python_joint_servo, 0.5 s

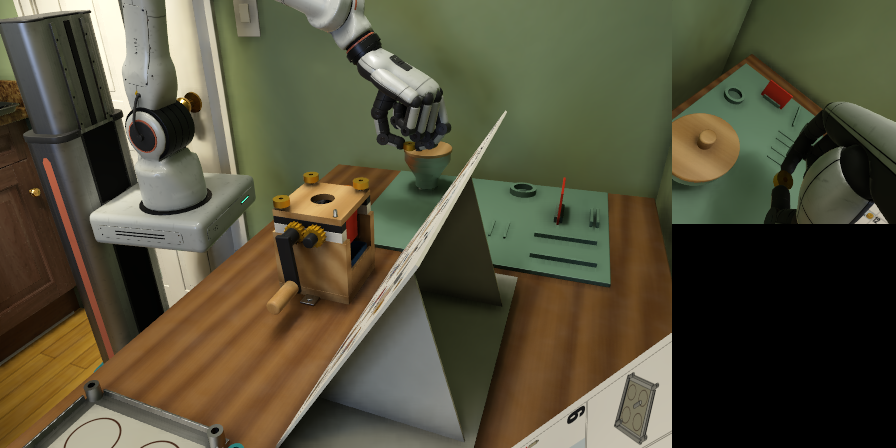R joints 6 1 110 -13 38 -5, 632 -50 131, -1 -1 -100, 99 -15 0, 8, tips 25 44 154, 25 83 157, 9 64 89, -15 61 80, -31 60 72. Torso joints 409. Base. Camera 763 -972 463, -26 85 -46, 96 27 -6
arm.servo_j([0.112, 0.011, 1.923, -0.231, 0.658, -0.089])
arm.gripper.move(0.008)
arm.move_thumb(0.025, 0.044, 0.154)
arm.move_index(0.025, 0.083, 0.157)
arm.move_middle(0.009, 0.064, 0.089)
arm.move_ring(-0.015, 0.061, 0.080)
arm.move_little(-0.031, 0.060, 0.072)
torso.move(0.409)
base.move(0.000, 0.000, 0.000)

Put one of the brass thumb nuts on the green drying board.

arm.servo_j([0.101, 0.125, 2.063, -0.180, 0.360, 0.037])
arm.gripper.move(0.000)
arm.move_thumb(0.025, 0.050, 0.152)
arm.move_index(0.026, 0.078, 0.154)
arm.move_ring(-0.015, 0.061, 0.079)
arm.move_little(-0.031, 0.059, 0.072)
